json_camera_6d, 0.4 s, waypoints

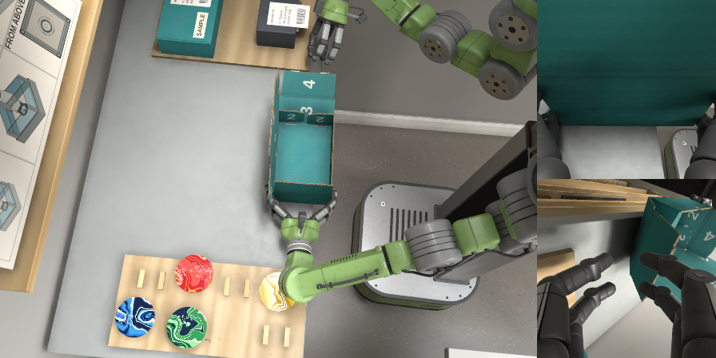R 137 -329 1378, -28 89 37, 19 42 -88, 27, tips 18 -21 146, 18 22 146, -18 21 146, -18 -21 146. L 83 38 1321, 6 -79 60, 100 8 1, 126, tips 18 82 138, 18 -85 139, -18 -79 142, -18 84 140. Base. Camera 1287, 0 -34 -94
{"right": {"position": [0.137, -0.329, 1.378], "rotation": [0.940, 0.180, 0.289, 0.191, 0.425, -0.885], "gripper": 0.027, "thumb": [0.018, -0.021, 0.146], "index": [0.018, 0.022, 0.146], "middle": [-0.018, 0.021, 0.146], "ring": [-0.018, -0.021, 0.146]}, "left": {"position": [0.083, 0.038, 1.321], "rotation": [0.053, -0.602, -0.797, 0.997, 0.081, 0.006], "gripper": 0.126, "thumb": [0.018, 0.082, 0.138], "index": [0.018, -0.085, 0.139], "middle": [-0.018, -0.079, 0.142], "ring": [-0.018, 0.084, 0.140]}, "base": [0.000, 0.000, 0.000]}

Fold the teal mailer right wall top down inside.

{"right": {"position": [0.142, -0.314, 1.402], "rotation": [0.949, 0.175, 0.262, 0.225, 0.204, -0.953], "gripper": 0.024, "thumb": [0.018, -0.021, 0.146], "index": [0.018, 0.021, 0.147], "middle": [-0.018, 0.021, 0.147], "ring": [-0.018, -0.021, 0.147]}, "left": {"position": [0.083, 0.038, 1.323], "rotation": [0.060, -0.605, -0.794, 0.996, 0.084, 0.011], "gripper": 0.126, "thumb": [0.018, 0.076, 0.140], "index": [0.018, -0.069, 0.146], "middle": [-0.018, -0.035, 0.150], "ring": [-0.018, 0.025, 0.149]}, "base": [0.000, 0.000, 0.000]}
